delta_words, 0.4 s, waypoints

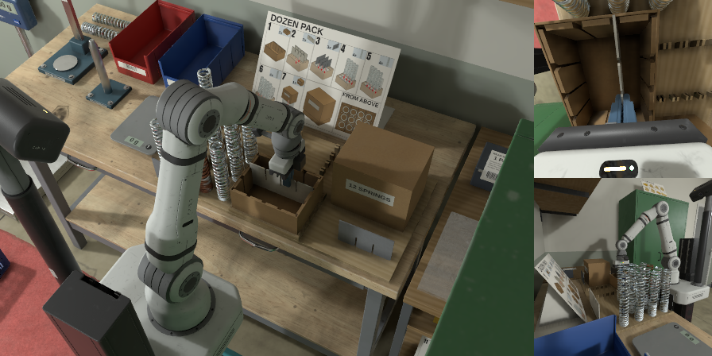R -1 1204 991, 0 100 0, 49 0 87, 2. Base. Camera 1300, -4 77 64, 100 5 0

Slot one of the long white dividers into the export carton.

R left 1 down 9 tipaway 0 open 12
